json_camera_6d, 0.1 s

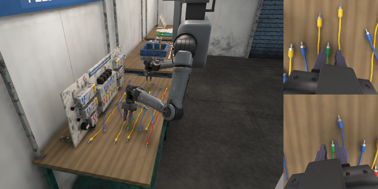R 70 -150 1835, 5 67 74, 99 5 -12, 26. L -100 174 1306, -16 98 13, -93 -19 32, 26. Base. Camera 871, -2 -87 -49
{"right": {"position": [0.070, -0.150, 1.835], "rotation": [0.116, -0.738, 0.664, 0.992, 0.052, -0.115], "gripper": 0.026}, "left": {"position": [-0.100, 0.174, 1.306], "rotation": [-0.342, 0.069, -0.937, -0.926, -0.194, 0.324], "gripper": 0.026}, "base": [0.000, 0.000, 0.000]}

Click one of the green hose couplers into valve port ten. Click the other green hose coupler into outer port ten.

{"right": {"position": [0.068, -0.126, 1.829], "rotation": [0.224, -0.764, 0.605, 0.969, 0.110, -0.220], "gripper": 0.026}, "left": {"position": [-0.095, 0.181, 1.312], "rotation": [-0.268, 0.109, -0.957, -0.958, -0.136, 0.252], "gripper": 0.026}, "base": [0.000, 0.000, 0.000]}
